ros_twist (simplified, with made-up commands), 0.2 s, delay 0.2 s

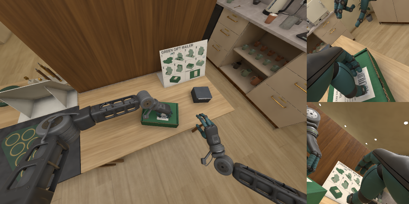R 424 -258 944, 85 23 -47, 46 12 88, 60, tips 15 9 125, 24 84 125, 6 84 126, -10 40 66. L 486 -67 873, 1 -3 -100, -3 100 -3, 32, tips 16 -25 124, 24 -73 126, 6 -71 126, -10 -40 66. Base. Head 0 60. Camera 227 0 1504, 50 0 -87, 0 -100 0

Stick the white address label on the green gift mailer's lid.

right_twist: {linear: {x: 0.000, y: 0.000, z: 0.000}, angular: {x: 0.00, y: 0.00, z: 0.00}}
right_gripper: {position: 0.060}
right_thumb: {thumb_x: 0.000, thumb_y: 0.000, thumb_z: 0.000}
right_index: {index_x: 0.000, index_y: 0.000, index_z: 0.000}
right_middle: {middle_x: 0.000, middle_y: 0.000, middle_z: 0.000}
right_ring: {ring_x: 0.000, ring_y: 0.000, ring_z: 0.000}
left_twist: {linear: {x: 0.000, y: 0.000, z: 0.052}, angular: {x: 0.03, y: -0.02, z: 0.01}}
left_gripper: {position: 0.036}
left_thumb: {thumb_x: -0.006, thumb_y: 0.002, thumb_z: 0.001}
left_index: {index_x: 0.000, index_y: 0.000, index_z: 0.000}
left_middle: {middle_x: 0.000, middle_y: 0.006, middle_z: 0.001}
left_ring: {ring_x: 0.000, ring_y: 0.000, ring_z: 0.000}
cmd_vel: {linear: {x: 0.000, y: 0.000}, angular: {z: 0.00}}
head: {pan: 0.00, tilt: 0.00}
